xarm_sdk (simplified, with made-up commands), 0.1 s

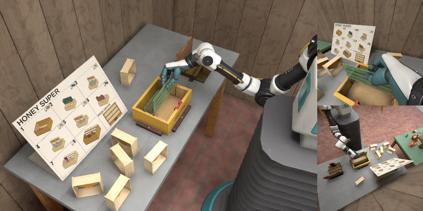R 561 -174 186, 19 59 -78, 98 -14 13, 0, tips 16 39 124, 22 53 126, 4 52 125, -13 50 122, -27 49 109. Base. Camera 310 752 1163, 19 -62 -76, -96 -30 0
arm.set_servo_cartesian([561.4, -173.9, 185.7, 170.7, -37.3, 87.6])
arm.set_gripper_position(0)
arm.move_thumb(15.8, 39.4, 124.1)
arm.move_index(21.6, 53.1, 125.6)
arm.move_middle(4.1, 51.8, 125.1)
arm.move_ring(-12.7, 50.3, 121.8)
arm.move_little(-27.2, 49.0, 108.6)
base.move(0.0, 0.0, 0.0)

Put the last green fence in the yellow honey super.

arm.set_servo_cartesian([561.5, -172.2, 177.7, 170.6, -37.7, 87.6])
arm.move_thumb(15.9, 57.5, 117.0)
arm.move_index(20.3, 41.5, 120.7)
arm.move_middle(4.3, 48.0, 123.2)
arm.move_ring(-12.2, 48.4, 120.4)
arm.move_little(-27.2, 48.8, 108.5)
base.move(0.0, 0.1, 0.0)
